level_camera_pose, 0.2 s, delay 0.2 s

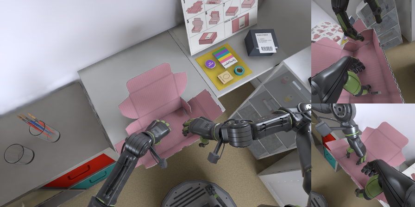R 129 804 183, -8 99 -13, -76 3 65, 55, tips 15 12 125, 21 82 125, 4 82 125, -13 82 122, -28 84 109. L 1 885 208, -3 100 4, -69 1 -72, 51, tips 15 -14 124, 21 -80 125, 4 -79 125, -12 -80 121, -28 -82 109. Base. Camera 903, -2 92 38, 100 2 0
R532701296492599487424503565055t500500500i500500500m500500500r500500500l500500500 L500721302497600504431501428051t500500500i500500500m500500500r500500500l500500500 B500500500

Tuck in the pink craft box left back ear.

R531714297496599486427506568054 L500724301496600502431499428048i500505500m499500500
